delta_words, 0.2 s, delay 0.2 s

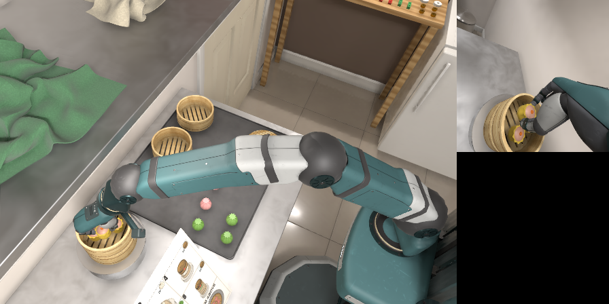R -250 816 346, 3 98 18, -97 7 -24, 16, tips 15 25 124, 15 68 125, 7 45 63. Base. Camera 1016, 5 81 59, 100 -7 0

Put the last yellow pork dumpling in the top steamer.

R right 1 down 34 away 1 tipaway 0 close 16t501511497i502490497m500500500 B500500500
